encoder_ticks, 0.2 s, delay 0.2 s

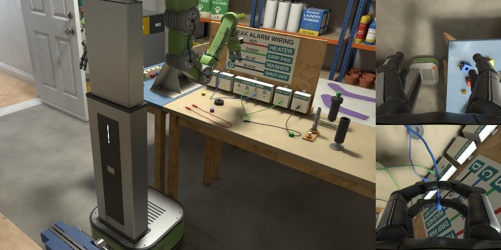R joints 5 1 41 101 116 155 71, 553 -229 267, 47 0 -88, 68 63 37, 0, tips 18 -7 130, 18 6 130, -18 10 129, -18 -11 129. L joints 68 -16 77 48 127 139 -125, 235 589 129, 0 0 -100, 100 -7 0, 126, tips 18 74 147, 18 -74 147, -18 -74 147, -18 74 147. Torso joints 765. Base. Camera -1020 -1007 746, 73 50 -46, 58 -81 5
2108,2063,2518,3200,3372,3816,2854,0,18,-7,130,18,6,130,-18,10,129,-18,-11,129,2827,1865,2921,2591,3493,3625,624,126,18,74,147,18,-74,147,-18,-74,147,-18,74,147,765,0,0,2048

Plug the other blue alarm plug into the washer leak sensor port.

1940,2083,2540,3042,3327,3789,2664,0,18,10,117,18,-19,109,-18,-13,113,-18,12,113,2827,1866,2921,2591,3494,3625,624,126,18,74,147,18,-74,147,-18,-74,147,-18,74,147,765,0,0,2048
